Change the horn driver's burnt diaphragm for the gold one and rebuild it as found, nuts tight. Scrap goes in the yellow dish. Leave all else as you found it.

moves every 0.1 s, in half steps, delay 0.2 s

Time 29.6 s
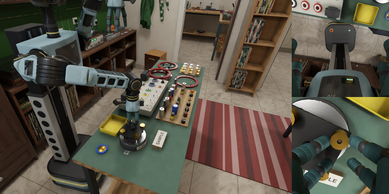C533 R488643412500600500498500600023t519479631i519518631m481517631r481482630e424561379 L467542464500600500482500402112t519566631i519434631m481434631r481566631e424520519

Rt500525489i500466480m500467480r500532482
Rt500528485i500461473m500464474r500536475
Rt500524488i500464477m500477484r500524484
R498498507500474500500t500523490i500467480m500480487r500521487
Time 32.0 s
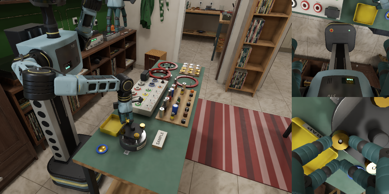C533 R479643409500600500556500417020t519482630i519519631m481505627r481492627e416568369 L467542464500600500482500402112t519566631i519434631m481434631r481566631e424520519

R491500522500634500500t500498500
R492498526500652500500m500507501r500495501
R497498527500656500500i500501500m500510502r500493502
R503498527500658500500t500499501m500511503r500492503e517488519
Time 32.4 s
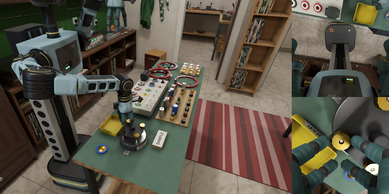C533 R479643411500600500522500403028t519478630i519522631m481509627r481488628e417568370 L467542464500600500482500402112t519566631i519434631m481434631r481566631e425520519

R509498525500658500500m500509503r500493503e521486522
R514498523500658500500e521486524
R519498519499658498500r500497501e521490524
R522500514499658498500m500502500e521494524
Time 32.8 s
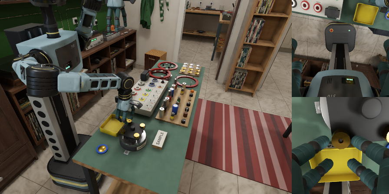C533 R479643415500600500438500421029t519477631i519523631m481520630r481480631e420566373 L467542464500600500482500402112t519566631i519434631m481434631r481566631e425520519

R522498507499658498500e518494521
R522498503500656500500m500501500r500499500e515494520
R522498496500656500500e515496518
R521498493500656500500e512494517
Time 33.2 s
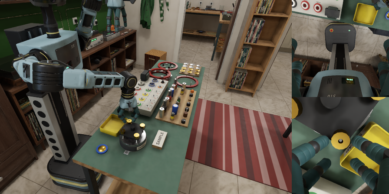C533 R483643417500600500400500498029t519477631i519523631m481522631r481478631e423564376 L467542464500600500482500402112t519566631i519434631m481434631r481566631e425520519

R519498487499658498500e509492514
R515498482499658498500t500505500i500496500m500496500r500505500e506490511
R510498480499658498500e502490506
R504498482500630500500t500505500i500496500m500496500r500505500e501492504
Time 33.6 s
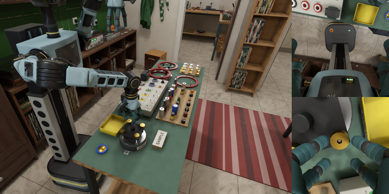C533 R487643415500600500436500576029t519478631i519523631m481523631r481477631e424563379 L467542464500600500482500402112t519566631i519434631m481434631r481566631e424520518

R500498489500584500500t500501500i500496500m500496500r500504500
Rt500506498i500493498m500494498r500507498
Rt500515494i500480492m500481492r500520491
Rt500521491i500473486m500474487r500526486
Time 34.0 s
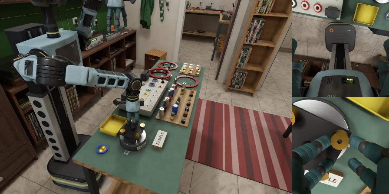C533 R488643412500600500498500600022t519481632i519519631m481518631r481483631e424561379 L467542464500600500482500402112t519566631i519434631m481434631r481566631e424520519

Rt500520491i500473486
R498498505500492500500i500474488m500486493r500514493
R496498512500450500500t500518493i500476489m500488494r500512494
R494498519500402500500t500517494i500477490m500489495r500511495
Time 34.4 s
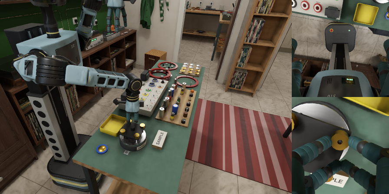C533 R488643412500600500500500600018t519483631i519517630m481506626r481495626e424562379 L467542464500600500482500402112t519566631i519434631m481434631r481566631e424520519

R490498525500364500500t500516494i500478490m500490495r500510495
R485498524500348500500i500479491r500509495
R480498522500344500500t500515495i500480492m500492496r500508496
R476498517500342500500t500514495i500482493m500493497r500507497e495508491
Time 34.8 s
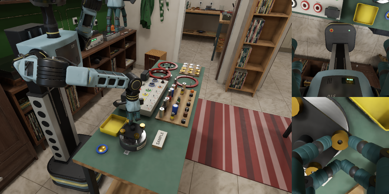C533 R487643414500600500450500587018t519483631i519517630m481506627r481495627e424563378 L467542464500600500482500402112t519566631i519434631m481434631r481566631e424520519

R472498512500342500500r500506497e492506488
R473498507500342500500t500513495i500483493m500494497e486504484
R473498501500344500500t499512496i500484494m500495498r500505498e488510483
R473498497500344500500m500496498r500504498e485508482
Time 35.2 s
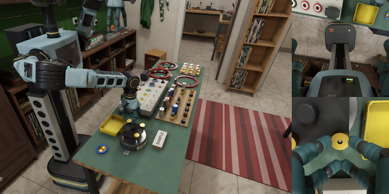C533 R484643416500600500401500516018t519483631i519517630m481507627r481495627e422564376 L467542464500600500482500402112t519566631i519434631m481434631r481566631e424520519

R476498492500344500500i500485494
R478498486500342500500t500511496
R483498483498342501500m500497499r500503499
R488498479498342501500t500510497i500485495
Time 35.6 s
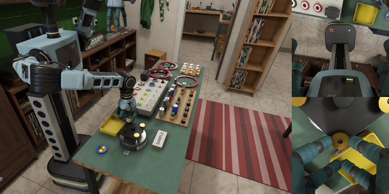C533 R480643415500600500425500434018t519483631i519518631m481507627r481495627e419566373 L467542464500600500482500402112t519566631i519434631m481434631r481566631e424520519

R494498477500342500500e490506489
R498498477500342500500t500507498i500489496m500498499r500502499
R505498479500342500500t500502500i500496499m500499500r500501500
R509498482500358500500t500499500i500501500m500501500r500499500
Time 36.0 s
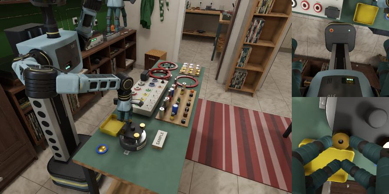C533 R478643411500600500505500400019t519483631i519518631m481507628r481494627e417567370 L467542464500600500482500402112t519566631i519434631m481434631r481566631e424520519

R502498495500442500500t500497500i500503500m500503500r500497500
R496498508500536500500t500495499i500504499m500505500r500495500
R490498519500612500500t500494500i500505500m500510502r500488502e504492505
R492498524500646500500t500497500i500502500m500511503r500488503e510488511
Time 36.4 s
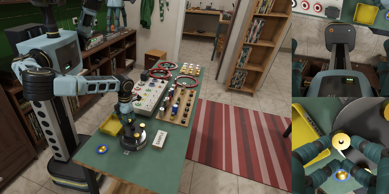C533 R479643409500600501563500422023t519481631i519521631m481509628r481492628e416569369 L467542464500600500482500402112t519566631i519434631m481434631r481566631e424520519

R495498527500656500500m500509502r500490502e514484516
R501500527500658500500m500506502r500493502
R505500526500658500500
R512498523500658500500m500502501
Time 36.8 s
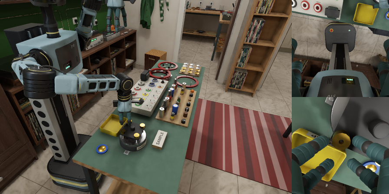C533 R478643412500600500489500401030t519477631i519524631m481520630r481481630e418566371 L467542464500600500482500402112t519566631i519434631m481434631r481566631e425520519

R515498520500658500500
R519498517500656500500m500501500r500499500e521490524
R521498512500656500500
R523498505500656500500
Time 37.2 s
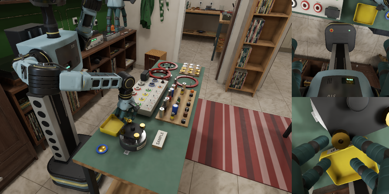C533 R481643416500600500416500446030t519477631i519523631m481522631r481478631e421566374 L467542464500600500482500402112t519566631i519434631m481434631r481566631e425520519

R523498500500658500500
R521498495500658500500
R519498489500658500500e510490516
R516498484500658500500t500505500i500496500m500495500r500505500
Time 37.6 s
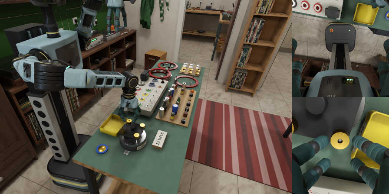C533 R485643416500600500405500531030t519477631i519523631m481523631r481477631e423564377 L467542464500600500482500402112t519566631i519434631m481434631r481566631e424520519

R512498481497658499500
R508498480498648501500t500505500i500495500m500495500r500505500
R504498486500608500500t499500500i500496500m500496500r500504500
R500498494500560500500t500501500i500499500m500499500r500501500
